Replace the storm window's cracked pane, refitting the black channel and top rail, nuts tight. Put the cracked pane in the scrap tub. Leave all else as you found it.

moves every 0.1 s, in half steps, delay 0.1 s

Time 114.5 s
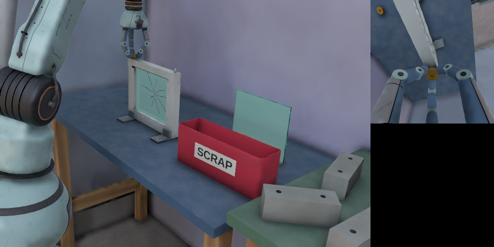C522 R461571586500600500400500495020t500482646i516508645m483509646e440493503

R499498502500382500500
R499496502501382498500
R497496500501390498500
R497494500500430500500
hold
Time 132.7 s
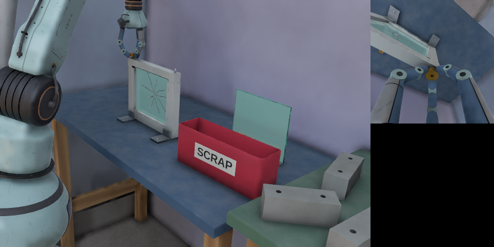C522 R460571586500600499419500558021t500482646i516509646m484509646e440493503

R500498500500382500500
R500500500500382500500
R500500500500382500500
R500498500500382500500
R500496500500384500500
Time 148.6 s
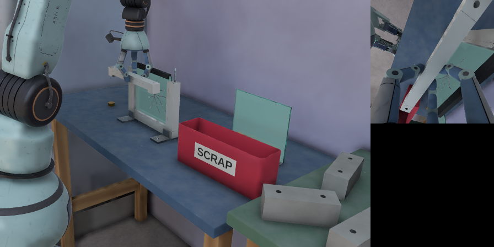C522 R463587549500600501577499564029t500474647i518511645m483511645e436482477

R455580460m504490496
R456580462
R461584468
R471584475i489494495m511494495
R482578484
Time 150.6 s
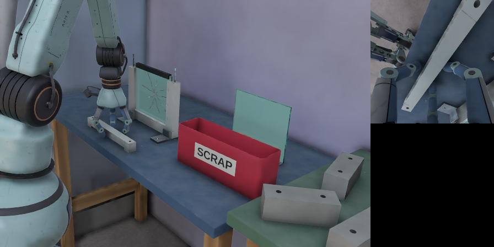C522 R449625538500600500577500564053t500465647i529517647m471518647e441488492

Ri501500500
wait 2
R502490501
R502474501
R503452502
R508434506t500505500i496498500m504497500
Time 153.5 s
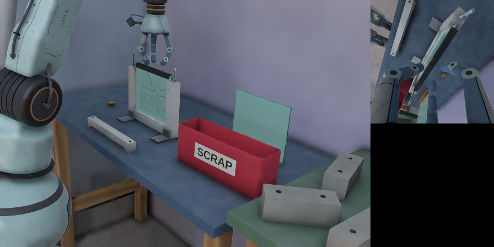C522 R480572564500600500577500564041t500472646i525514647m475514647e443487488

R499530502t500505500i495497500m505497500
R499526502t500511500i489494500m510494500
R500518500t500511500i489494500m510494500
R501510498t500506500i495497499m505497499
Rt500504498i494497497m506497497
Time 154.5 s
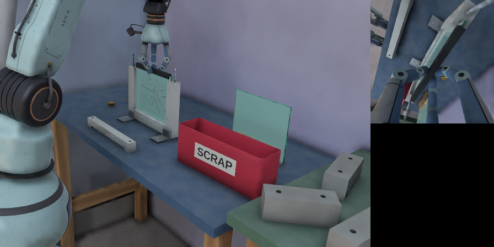C522 R480579564499600500577500564013t500483646i511507645m489507645e444488490

hold
hold
R498494499
R498488499
R500484500
R500482500
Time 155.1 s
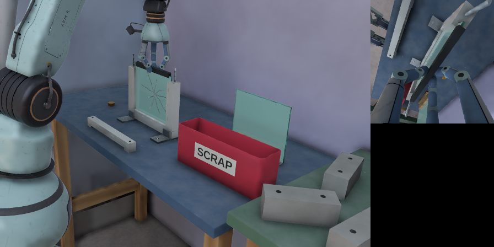C522 R480577564500600500577500564012t500483646i511507645m489507645e443488489

R500482500
R500482500
R500488500
hold
hold
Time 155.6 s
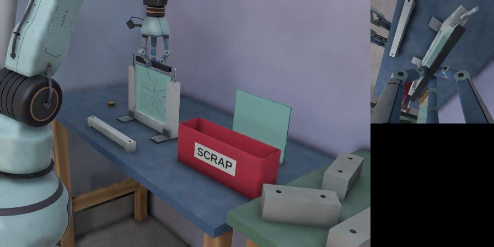C522 R480573564500600500577500564012t500483646i511507645m489507645e443487488

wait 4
R498492499
R492484494
R479488481500498497500
R465504471
R463536469
R471566475
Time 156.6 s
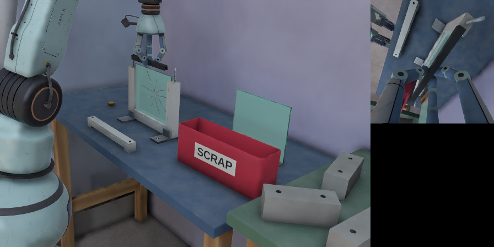C522 R475573559501600500576499565012t500483646i511507645m489507645e440484483

R476588479
R477600480
R477606480
R479606481499502502500
R482602484
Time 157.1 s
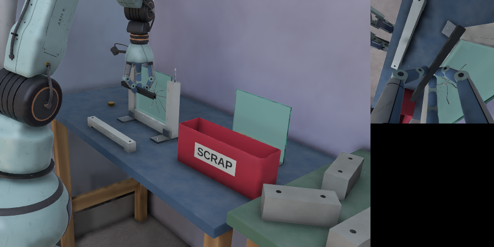C522 R468599553501600500576500565012t500483646i511507645m489507645e442487488

R485604486
R490592490
R496574495
R500554497503500500500
R500534500
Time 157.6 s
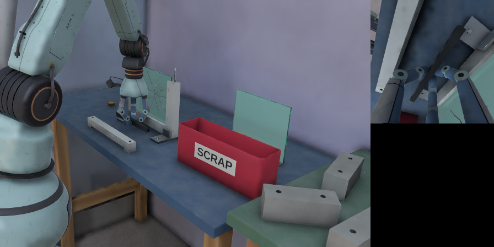C522 R465623551500600499577501564012t500483646i511507645m489507645e447493499

R500520500
R500514500
R500508500t500503498i498498498m502498498
Rt500497500i505502501m495502501
Rt500492501i510504502m490504502
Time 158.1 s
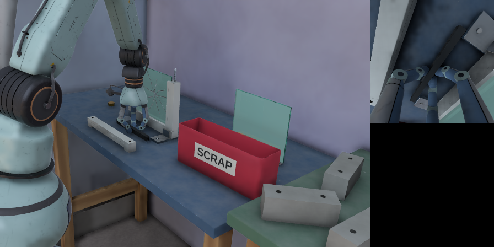C522 R465627551500600500577500564013t500484645i511508645m489508645e448495501

Rt500491502i511504502m489505502
Rt500490502i511504502m489505502
Rt500491502i509504502m490504502
Rt500492502i508504502m492504502
hold
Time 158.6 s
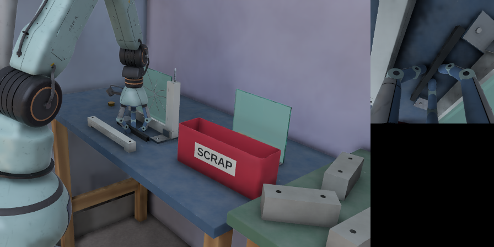C522 R465627551500600500577500564032t500476646i521512646m479512646e448495501

Rt500500501i499500500m501500500
Rt500505499i492496498m507496498
Rt500508498i488493496m511494496
Rt500508497m510494496
R502502501t500497502i505503502m496503502
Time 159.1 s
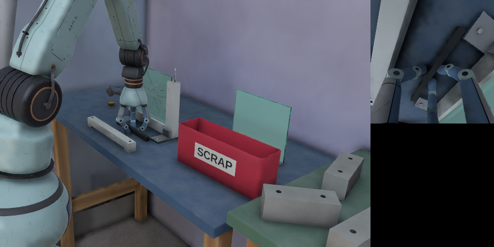C522 R465628551500600500577500564018t500481644i513508643m486508643e448495501

R502492501t500493503
R502478501t500492504i510506504m492505504
R503454502t500497501i504502501
R504430505t500501499i499500500m500500501
R505410506i498499500
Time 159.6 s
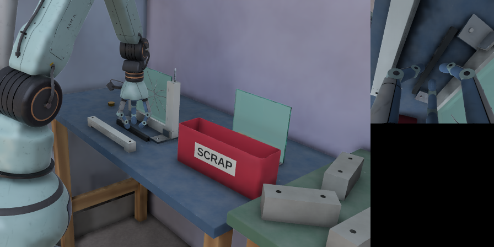C522 R466618551500600500577500564035t500474647i522513647m479513647e445491495

R508402509m501499500
R510396507t500501500
R511392508498498499500
R510396510
R510398510499498502500
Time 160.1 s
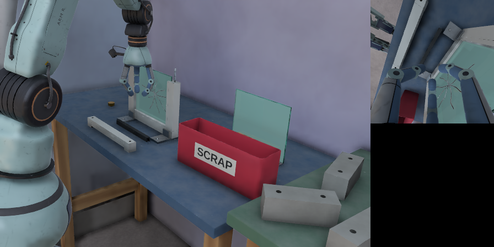C522 R468589554501600500576499565031t500476646i520512647m479512647e439484483

R512400511
R518408516
R533436530
R545470540500502500500
R544508538
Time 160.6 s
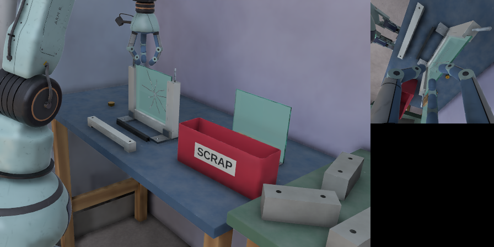C522 R475569560500600500576500565031t500476646i520512647m479512647e440485483

R532536527
R516554515
R504558505t500504500i495497499m505497499
R500548500
R500530500t500504500i495497500m505497500
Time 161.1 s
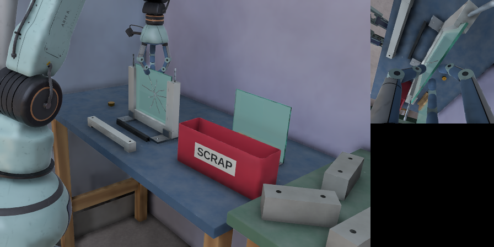C522 R480582564500600500576500565025t500479646i517510646m482510647e444488490

R500514500t500504500i496498500m504498500
Rt500504500i496498500m504498500
Rt500504500i496497500m505497500
Rt500504500i496497500
Rt500504500i496498500m504497500
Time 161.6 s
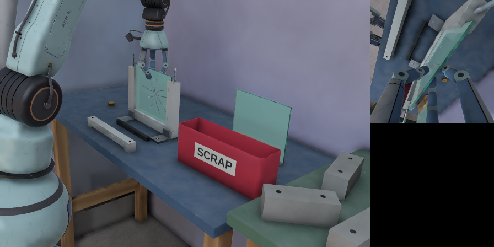C522 R480583564500600500576500565012t500485646i512507647m488507647e444488491

Rt500504500i495498500m505497500
Rt500504500i495498500m505497500
Rt500505500i495497500m505497500
Rt500499500i495497499m501500499
Rt500504498i494496496m507496496
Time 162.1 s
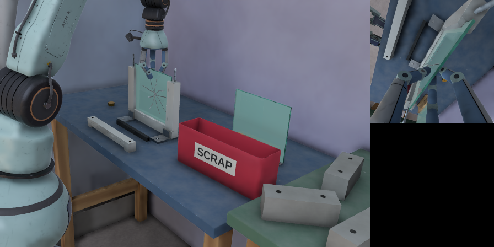C522 R480583564500600500576500565005t500487647i507505648m492505648e444488491

R500502500t500512493i486491489m516490489
Rt500519489i479487483m523486483
Rt500519488i478487482m523486482
Rt500519489i479487483
R500498500m521486483
R500488500i478487483
R500474500
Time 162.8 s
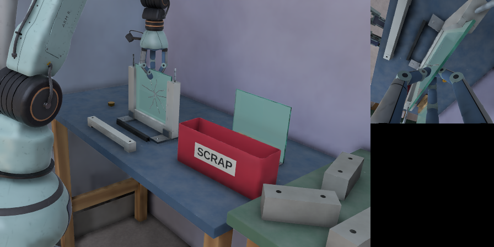C522 R480583564500600500576500565000t500490646i506504646m495504646e444488491

R500450500
R500430500
R498418499
R498414499
R498412499
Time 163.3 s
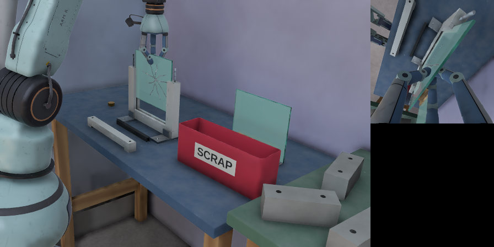C522 R480566564500600500576499565000t500490646i505504646m495504646e442486486

R500410500
R500412500
R498416499
R490432493
R484450485
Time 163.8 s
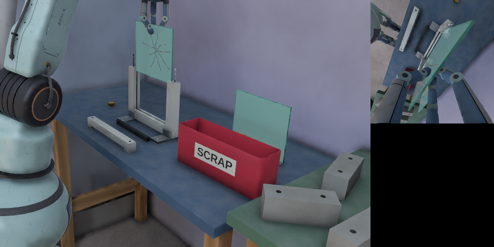C522 R479543564500600500576500564000t500490646i505504646m495504646e440485485

R475472466
R474488448m520486484
R501498436
R538502431502498501500
R561502426
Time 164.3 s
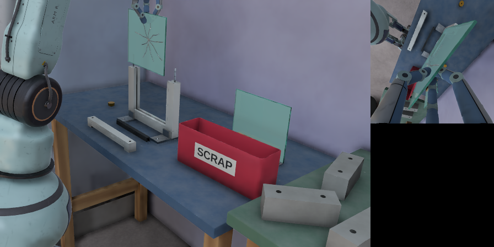C522 R477538551500600501576499565000t500490646i505504646m494504646e435481473

R572502422500498503500
R574502423500498503500
R577504423502498501500
R578504421
R575502421500498500500
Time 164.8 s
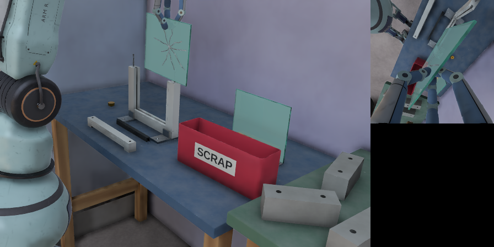C522 R496538530497600503575500566000t500490646i505504646m494504646e434480468

R578502421502496501500
R578504421m519485484
R578504421500498500500
R577504423500498500500
R575504424502498501500
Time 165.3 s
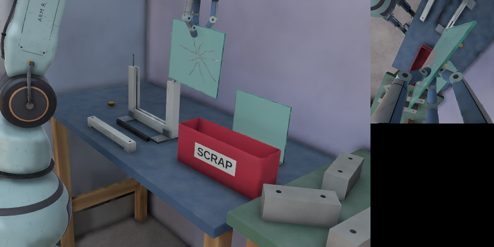C522 R517539507496600505574500568000t500490646i505504646m494503646e440482470

R575508421
R571524426500498500500
R564540436500498500500
R549548452
R533550467
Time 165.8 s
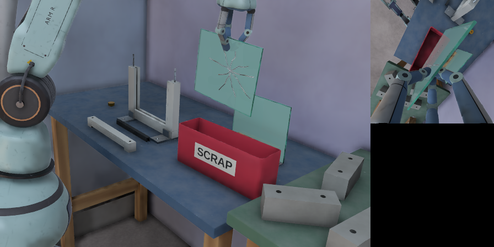C522 R535546488494600507572500569000t500490646i505504646m494503646e454487470

R517542481i479486483m519486485
R509528492
R504512495
hold
hold
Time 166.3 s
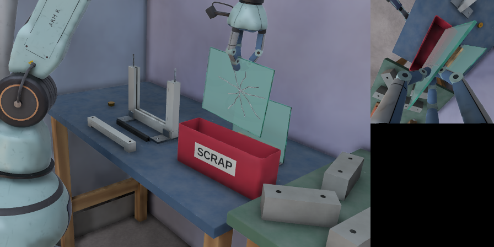C522 R539554483495600506572499569000t500489646i505504646m494503646e456488469

R499500502
hold
hold
R500498500i478486482m518486486
hold
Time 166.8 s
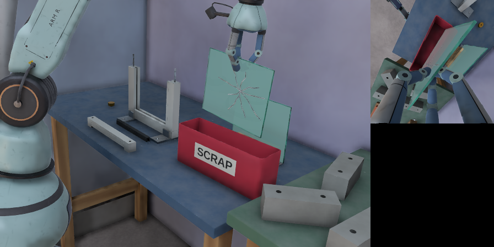C522 R539554484495600506572499569000t500489646i505504646m494503646e456488469

R500500500
R502510501500498500500
R502520501
R502534501498500499500
R499546502497500498500
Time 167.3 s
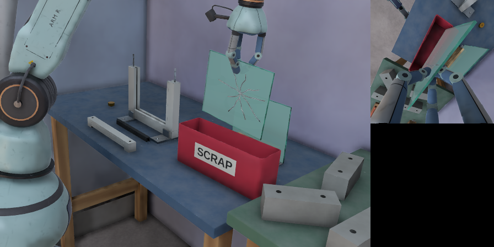C522 R539557484495600506572499570000t500489646i505504645m494503646e456488469

R499550504493500492500
R502554507492500491500i479485481
R507564510494500495500
R512574514497500498500
R515574514
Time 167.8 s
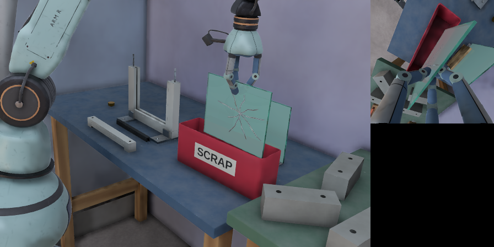C522 R540574486499600500572500570000t500489646i505503645m494503646e458489471

R512564511
R507548508
R502534504501500498500m517486486
R495520496505500494500
R487514487510500490500
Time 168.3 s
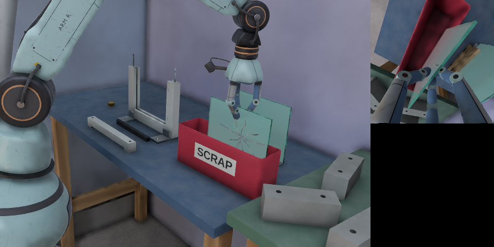C522 R542588488501600501572499570000t500489646i505503645m494503646e462491472

R478506476515500484500
R470504470520500480500
R466504469521500479500
R469508469521500479500
R469510469521500479500
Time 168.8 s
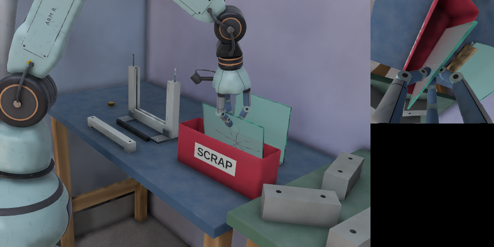C522 R536591481518597517569475568000t500489646i505503645m494503646e449484467

R470514470521500479500
R472516471520500480500t501519489i479484481m517486487
R472518471519500479500
R477516477516500482500
R483512482514500485500t500514492i483488486m513489491
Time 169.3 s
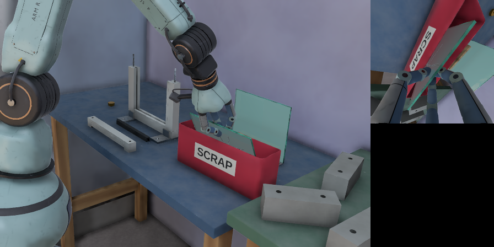C522 R528595474536587535562450560000t500489646i505503645m494503646e442482465

Rt500505497i494496496m504496497
R498502496t500499500i501500500m499500500
Rt500497500i503501500m497501500
Rt500495500i504502500m496502500
Rt500490500i511505500m488506500
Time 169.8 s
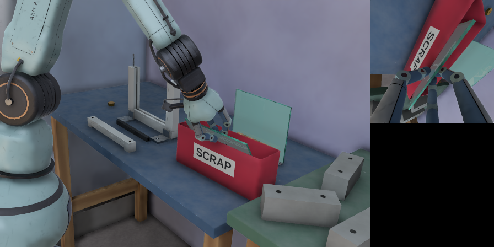C522 R527596472540583538560444558005t500487646i507505646m492505646e442482465

Rt500493500i512506500m487506499
Rt500497500m491505500
Ri504502501m497502500
Ri500500501m501500501
hold
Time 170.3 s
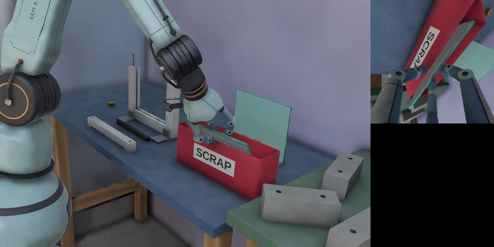C522 R527596472540583538560445558025t500480646i518510647m482510647e442482465

hold
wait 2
R495490496t500496500i503502500m497502500
R489478492
R482464484
R479454481
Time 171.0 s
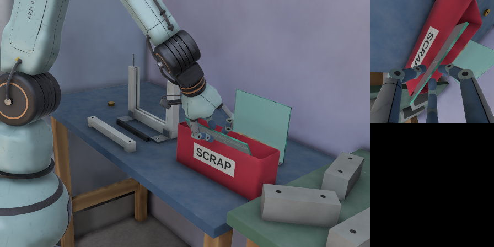C522 R524591470540583538560444558030t500476646i520512647m480512647e437481466

R492456497498500503500
R514466521492500507500
R539476548489500512500
R556478568486502515500
R565478580484504518500
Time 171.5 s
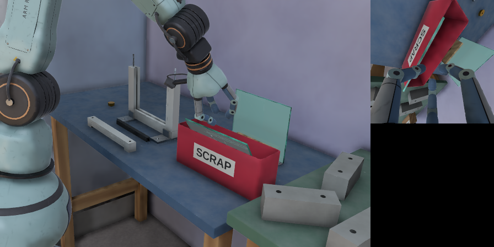C522 R530582478533589531564454561031t500476646i520512647m480512647e436480466

R569476585483504519500
R569476585484502518500
R569476585484502518500
R569478585484504518500
R568478582484504518500
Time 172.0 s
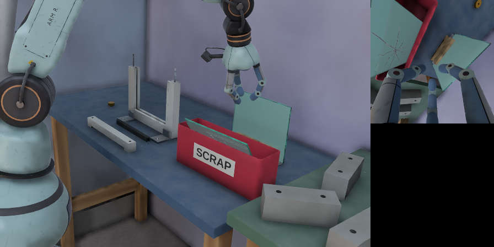C522 R549576501517597515572478565031t500476646i520512647m480512647e457489473

R570476583484502518500
R566482578485502516500
R550500560490502513500
R532516540494502508500
R517520521
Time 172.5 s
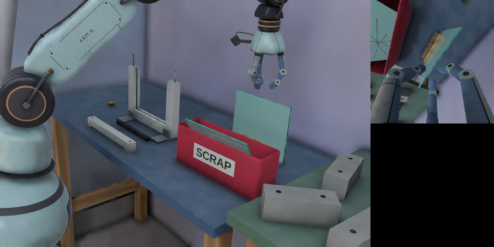C522 R564574518502600502576497565031t500476646i520512647m480512647e481510485

R507520508500500500500
R502512501
hold
hold
hold
hold
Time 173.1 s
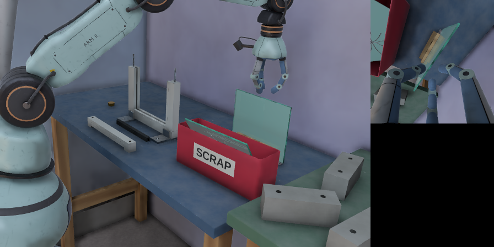C522 R565577519502600502576497565031t500476646i520512647m480512647e482512486

R499510502500502500500
R497524500500504500500
R497540500
R499548502t500504500i496497500m505497500
R500540500
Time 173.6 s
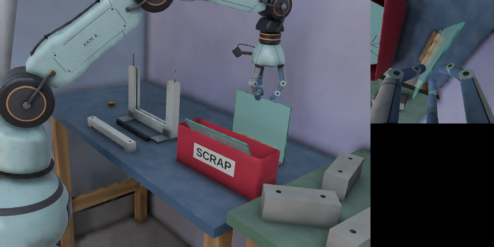C522 R564585519502600502577497564030t500477646i520512647m480512647e482512486

R500528500t500504500i496497500
R500514500t500504500i495497500m505497500
Rt500504500i495498500m505497500
Rt500504500i495497500m505497500
Rt500504500i495497499m505497499
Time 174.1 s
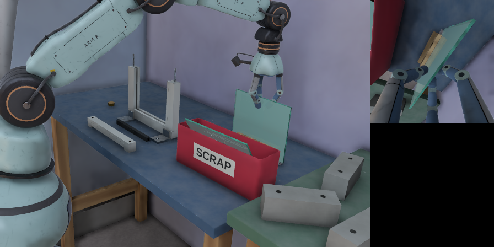C522 R564589519502600502577497564015t500483646i513508647m488507647e483512487

Rt500504501i495497500m505497500
Rt500504500i495497500m505497500
Rt500505500i496498500m504497500
Rt500502500i495497500m505497500
Rt500504498i495497497m505497497
Rt500511494i487492491m514492491
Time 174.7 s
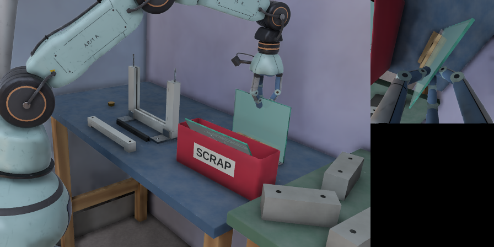C522 R564589519503600502577497564004t500487647i507504648m493504648e482512487

Rt500518489i479488484m521487483
Rt500520488i478487482m523486481
Ri478487483
Ri478487483m522487483
R500496500
R500488500
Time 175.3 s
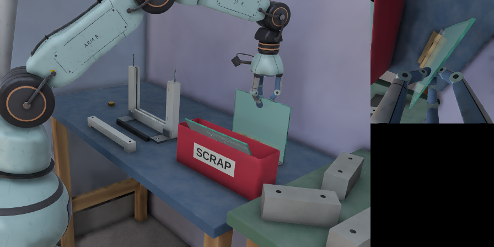C522 R564589519502600502577497564000t500489646i506504646m495503646e483512487

R500474500m522487482
R498452499
R497432498
R496420499
R489416504
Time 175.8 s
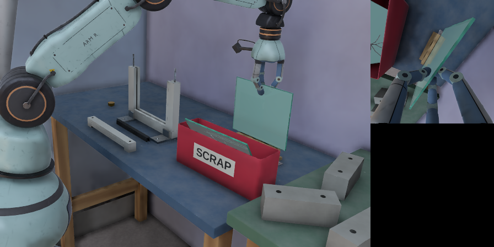C522 R564575519503600502577497564000t500489646i506504646m495504646e481510486

R470428520
R448442536499500502500
R430454549
R419464557
R415468559
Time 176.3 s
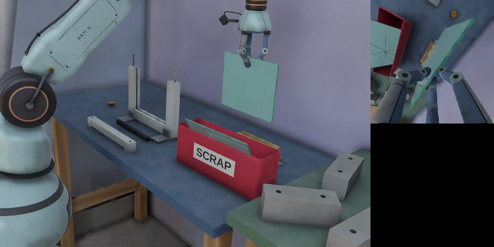C522 R549559530502600501577497564000t500489646i506504646m495504646e471502488

R418468558
R418468558500500503500
R418468558
R417468560
R417468560499500502500
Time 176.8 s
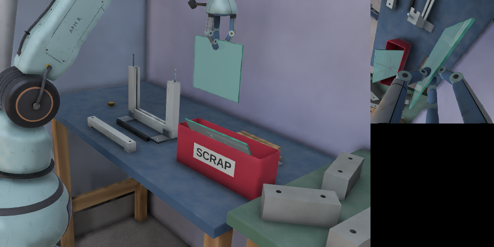C522 R526551547502600501577498564000t500489646i506504646m495504646e458494490

R417468560
R417468560
R418468558500500503500
R418468555
R420472552
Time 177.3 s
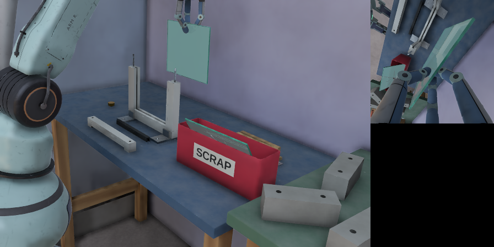C522 R503542563501600500577499564000t500489646i506504646m495504646e451492494

R422474543
R431482521
R444492498
R452500484
R458504476
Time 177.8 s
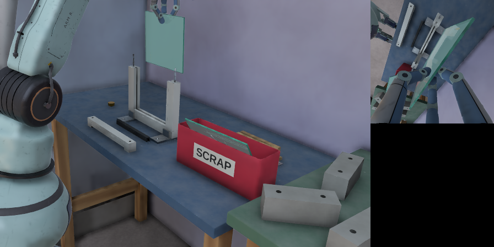C522 R485539568501600500577499564000t500489646i506504646m495504646e444488491

R467504477
R477502480
R490500490
R497500498499500502500
hold
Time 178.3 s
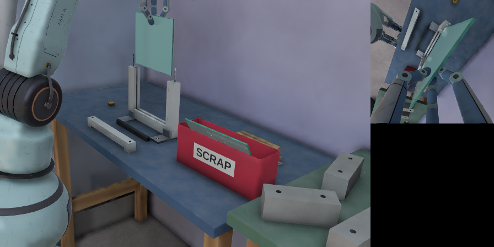C522 R480539564501600500577499564000t500489646i506504646m495504646e441486486

hold
hold
hold
hold
R500502500
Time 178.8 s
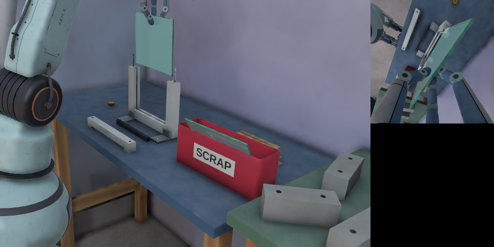C522 R480539564500600500577500564000t500489646i506504646m495504646e441486486

R499506502497500498500
R496508505495500496500
R495508504495500496500
R496510502
R500510500
